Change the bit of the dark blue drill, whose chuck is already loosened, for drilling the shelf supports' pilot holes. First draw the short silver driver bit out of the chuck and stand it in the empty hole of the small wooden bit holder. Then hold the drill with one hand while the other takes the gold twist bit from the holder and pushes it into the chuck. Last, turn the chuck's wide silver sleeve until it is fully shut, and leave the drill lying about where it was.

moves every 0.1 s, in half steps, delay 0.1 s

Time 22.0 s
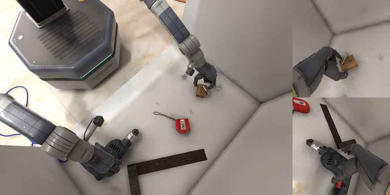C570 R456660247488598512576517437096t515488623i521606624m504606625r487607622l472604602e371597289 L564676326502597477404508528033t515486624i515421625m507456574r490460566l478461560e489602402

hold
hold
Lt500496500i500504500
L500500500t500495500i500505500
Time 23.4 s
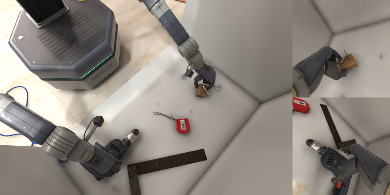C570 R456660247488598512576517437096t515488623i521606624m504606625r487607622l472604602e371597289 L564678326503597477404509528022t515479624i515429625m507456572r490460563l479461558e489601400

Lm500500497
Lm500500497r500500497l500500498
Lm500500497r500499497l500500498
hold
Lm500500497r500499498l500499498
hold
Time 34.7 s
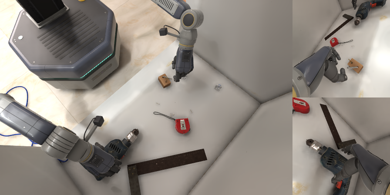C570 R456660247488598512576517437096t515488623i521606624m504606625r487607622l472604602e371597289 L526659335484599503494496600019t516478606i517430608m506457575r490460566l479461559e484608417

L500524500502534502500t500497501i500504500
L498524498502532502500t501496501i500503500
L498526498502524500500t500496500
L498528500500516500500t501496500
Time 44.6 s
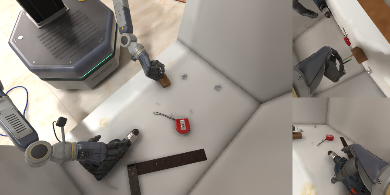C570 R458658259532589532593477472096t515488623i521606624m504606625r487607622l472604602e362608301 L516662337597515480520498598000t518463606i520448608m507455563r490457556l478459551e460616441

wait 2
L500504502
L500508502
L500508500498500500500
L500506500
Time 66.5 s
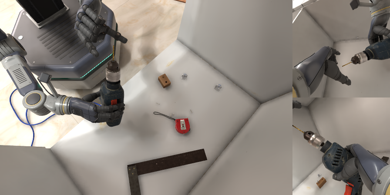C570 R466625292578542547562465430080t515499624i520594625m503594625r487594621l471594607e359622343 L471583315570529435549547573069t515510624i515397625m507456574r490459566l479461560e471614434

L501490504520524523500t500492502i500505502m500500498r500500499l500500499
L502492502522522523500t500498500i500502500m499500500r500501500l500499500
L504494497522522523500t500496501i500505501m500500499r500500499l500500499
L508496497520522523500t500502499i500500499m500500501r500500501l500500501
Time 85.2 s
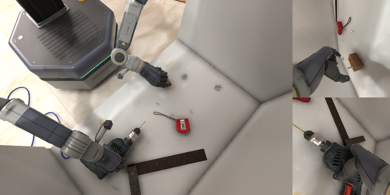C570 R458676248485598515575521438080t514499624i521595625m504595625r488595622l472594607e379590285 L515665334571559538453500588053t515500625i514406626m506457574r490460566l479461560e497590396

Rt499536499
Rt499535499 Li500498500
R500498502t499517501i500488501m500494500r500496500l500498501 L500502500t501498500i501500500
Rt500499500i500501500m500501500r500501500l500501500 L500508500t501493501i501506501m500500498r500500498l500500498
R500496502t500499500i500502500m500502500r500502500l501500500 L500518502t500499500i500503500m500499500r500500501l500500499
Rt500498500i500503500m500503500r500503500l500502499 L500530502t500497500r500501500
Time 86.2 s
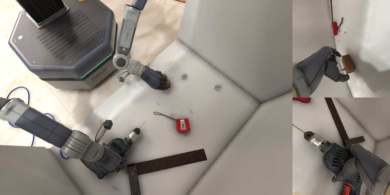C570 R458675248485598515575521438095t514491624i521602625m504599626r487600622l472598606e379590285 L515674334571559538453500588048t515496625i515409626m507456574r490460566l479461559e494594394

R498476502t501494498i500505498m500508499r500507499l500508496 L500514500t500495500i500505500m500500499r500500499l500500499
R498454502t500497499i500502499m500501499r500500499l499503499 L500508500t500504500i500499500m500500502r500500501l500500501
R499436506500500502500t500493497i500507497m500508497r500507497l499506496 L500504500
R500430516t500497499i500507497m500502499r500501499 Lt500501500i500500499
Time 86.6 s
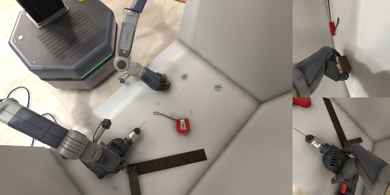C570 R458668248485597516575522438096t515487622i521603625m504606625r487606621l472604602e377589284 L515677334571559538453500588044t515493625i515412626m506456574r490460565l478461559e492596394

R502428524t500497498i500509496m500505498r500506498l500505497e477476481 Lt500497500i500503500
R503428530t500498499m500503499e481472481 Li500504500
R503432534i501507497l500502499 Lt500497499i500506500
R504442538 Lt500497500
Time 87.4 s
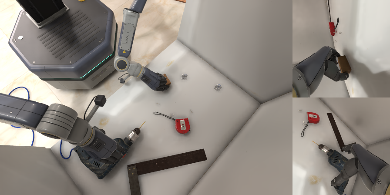C570 R459644260484597516575523438096t515482620i521612622m504612622r487612619l472610599e370581278 L515677334571559538453500588039t515491624i515418625m506456574r490460566l478461559e492596394

hold
R500498502i500504498 Lt501490499i501509499m500500497r500500497
Lm500500497r500500497l501499498
Lm500500497l501499498
Lm500500497r500500497l500499498
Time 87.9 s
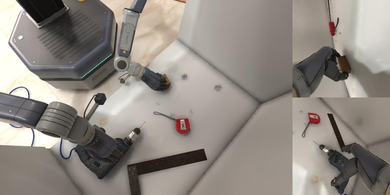C570 R459643260484597516575523438096t515482620i521610622m504612622r487612619l472610599e370581278 L515677334571559538453500588037t515490624i515419625m506456569r490460561l479460555e492596394

hold
Lt500491500m500500497r500499497l500500498
hold
Lm500500497r500499498l500499498
L502498498
L505498495500502500500m500499498r499499499
L511498492500506500500
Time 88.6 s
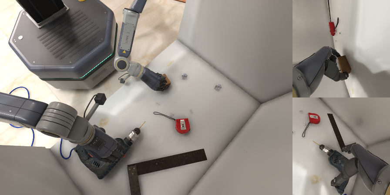C570 R459643260484597517575523438096t515482620i521610622m504612622r487612619l472610599e370581278 L515677334571559538453500588037t515490625i515419625m506456564r490459557l478459552e492596394

L516498487500510500500
L522498484500512500500m500500499r500499499l500499499e512486496
L527498480498514500500e514484496
L535498476498518500500e514484500
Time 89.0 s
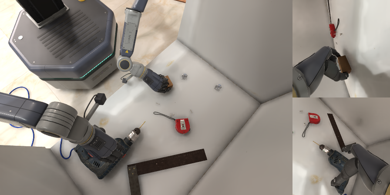C570 R459643260484597517575523438096t515482620i521610622m504612622r487612619l472610599e370581278 L519677331574559534459500591038t515490625i515419625m506455563r490458557l478459552e493594393

L543498475500522500500
L549498474500526500500
L553498476500530500500
L557498479498530500500e516490524
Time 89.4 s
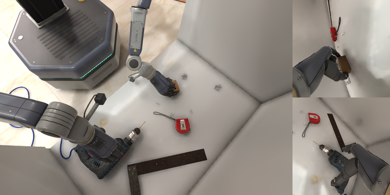C570 R459643260484597516575523438096t515482620i521610622m504612622r487612619l472610599e370581278 L527677326577559523472500596038t515490625i515419625m506455563r490458556l478458551e497591394

L560498483498530500500e513496530
L561498489498532500500e511500533
L562498493498532500500e510498527
L559498499498528500500
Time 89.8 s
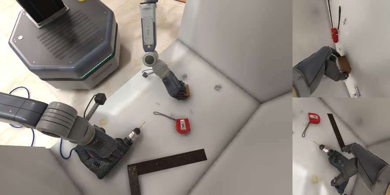C570 R459643260484597516575523438096t515482620i521610622m504612622r487612619l472610599e370581278 L541677320581559502497500600037t515490625i515419625m506455563r490458556l478458551e500589399

L555496504500526500500
L547498505500524500500
L542498508500520500500e500498498
L534498509500516500500e501498492
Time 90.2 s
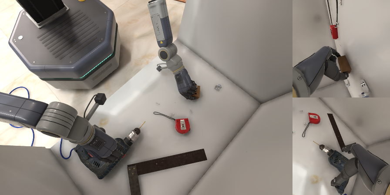C570 R459643260484597516575523438096t515482620i521610622m504612622r487612619l472610599e370581278 L554677320580559486517500598037t515490625i515419625m506455563r490458556l478458551e501588402

L526498508498512500500e500496486
L517498503498510500500e498498486
L510498502500506500500e496500488
L504498501500504500500e497502494
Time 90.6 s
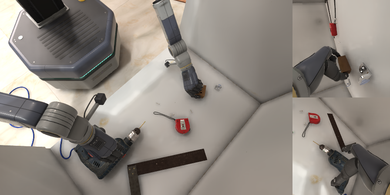C570 R459643260484597516575523438096t515482620i521610622m504612622r487612619l472610599e370581278 L560677321578559478527500596037t515490625i515419625m506455563r490458556l478458551e501587400

L502498500e498504498
Le498504500
hold
hold
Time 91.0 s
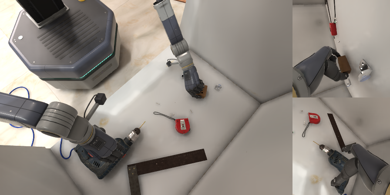C570 R459643260484597516575523438096t515482620i521610622m504612622r487612619l472610599e370581278 L561677321577559476529500596037t515490625i515419625m506455563r490458556l478458551e501587400

Lr500499500
Lt500496500i500504500
Lt500501500i500499500r500501500
Lt500502500i500498500r500501500
Lt500503500i500497500
Lt500504500i500496500
Lt500507500i500492500m500501503r500501502l500501502
Lt500505500i500493500m500501506r500501503l500501503
Lr500501507l501502506
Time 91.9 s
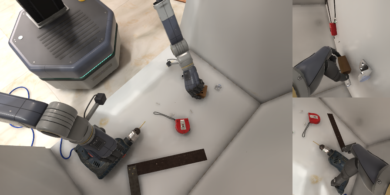C570 R460643260484597516575523438096t515482620i521610622m504612622r487612619l472610599e370581278 L561677321577559476529500596044t515494625i515415625m506455563r490458556l478458551e501587400

Lm500500506r500501506l501501503
Li500499500m500500506l501502504
L498494502r500500502l501501503
L496486503t500501500i500498500m500500503r500500502
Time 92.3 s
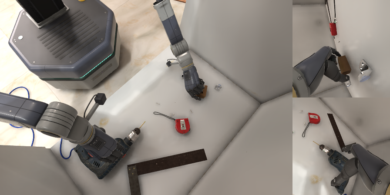C570 R459643260484597516575523438096t515482620i521610622m504612622r487612619l472610599e370581278 L561677321577559476529500596050t515498625i515409625m506456570r490460563l478460556e501587400

L492470503t500502500r500500502l500500502
L486454504e518490562
L479448507t500502500i500498500e510502575
L477448508500500500500e501508571
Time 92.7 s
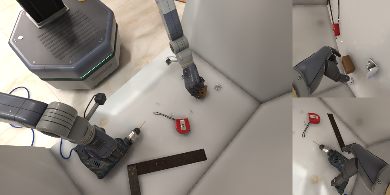C570 R460643260484597517575523438096t515482620i521610622m504612622r487612619l472610599e370581278 L559672322577559477529500596053t515500625i515407625m506457574r490460566l479461559e504585408

L475450506i500499500e502500554
L470446505
L463442508
L460442514
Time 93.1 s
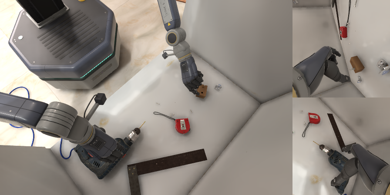C570 R459643260484597517575523438096t515482620i521610622m504612622r487612619l472610599e370581278 L553660323577559476529501596055t515501625i515406625m506457574r490460566l479461560e507583420

L460446516
L462450514
L469462509
L481474507
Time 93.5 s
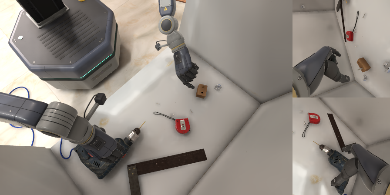C570 R460643260484597516575523438096t515482620i521610622m504612622r487612619l472610599e370581278 L544648326577559477529500596055t515501625i515406625m506457574r490460566l479461560e513567423

L490486504e504482499
L496492501e503490493
Le501496496
hold
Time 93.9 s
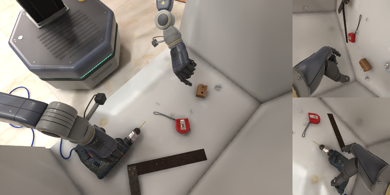C570 R460643260484597516575523438096t515482620i521610622m504612622r487612619l472610599e370581278 L542645327577559477529500596055t515501625i515406625m506457574r490460566l479461560e514562423

hold
L498500500
hold
hold
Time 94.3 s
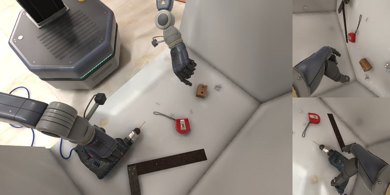C570 R460643260484597516575523438096t515482620i521610622m504612622r487612619l472610599e370581278 L542645327577559477529500596055t515501625i515406625m506457574r490460566l479461560e514562423

hold
hold
hold
hold
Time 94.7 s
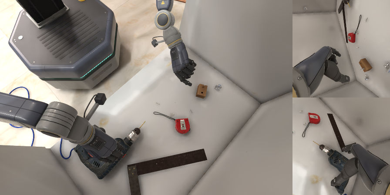C570 R459643260484597516575523438096t515482620i521610622m504612622r487612619l472610599e370581278 L542645327577559477529500596055t515501625i515406625m506457574r490460566l479461560e514562423

done
